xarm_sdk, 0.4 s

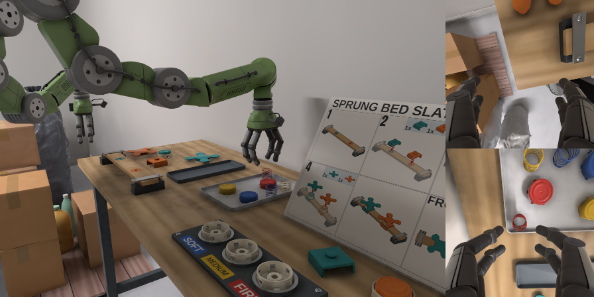R 613 -314 65, -1 0 -100, -97 24 0, 53, tips 19 -34 147, 18 34 146, -18 35 147, -18 -34 146. L 379 379 88, 0 0 -100, -47 -88 0, 126, tips 18 74 147, 18 -74 147, -18 -74 147, -18 74 147. Base. Camera -193 -935 347, 69 68 -24, 69 -72 -3
right.set_servo_cartesian([613.4, -313.7, 65.1, 179.7, -0.1, -104.0])
right.set_gripper_position(356)
right.move_thumb(18.9, -34.4, 146.9)
right.move_index(18.4, 34.5, 146.4)
right.move_middle(-18.4, 34.6, 146.7)
right.move_ring(-18.4, -34.2, 146.5)
left.set_servo_cartesian([378.9, 379.2, 88.0, 179.8, 0.0, -27.8])
left.set_gripper_position(850)
left.move_thumb(18.4, 74.0, 146.6)
left.move_index(18.4, -74.1, 146.5)
left.move_middle(-18.4, -74.1, 146.5)
left.move_ring(-18.4, 74.1, 146.5)
base.move(0.0, 0.0, 0.0)

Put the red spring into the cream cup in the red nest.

right.set_servo_cartesian([613.1, -314.9, 63.3, 180.0, -0.1, -104.0])
right.set_gripper_position(361)
right.move_index(18.4, 34.8, 146.4)
right.move_middle(-18.4, 34.9, 146.7)
right.move_ring(-18.4, -34.3, 146.5)
left.set_servo_cartesian([378.8, 379.1, 88.0, 179.7, 0.0, -27.8])
base.move(0.2, 0.1, 0.0)
